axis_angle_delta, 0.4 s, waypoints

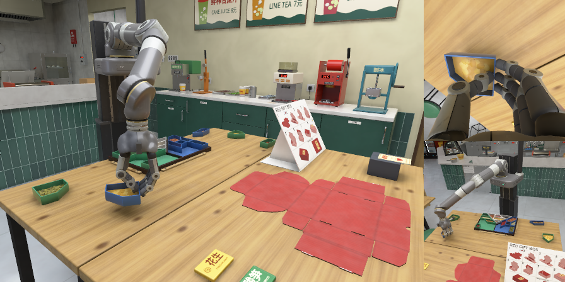R 752 -178 84, 0 -3 -100, 29 96 -3, 0, tips 0 -12 175, 30 9 178, 0 9 178, -30 9 178. Base. Camera 1491 -424 448, -79 55 -28, 56 83 2

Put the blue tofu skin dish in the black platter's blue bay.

position: -8.9 10.7 1.3; rotation: -0.02 0.04 -1.00 13.6; thumb: 0.0 1.5 -0.7; index: 0.0 -0.7 -0.3; middle: 0.0 -0.9 -0.3; ring: 0.0 -0.9 -0.4
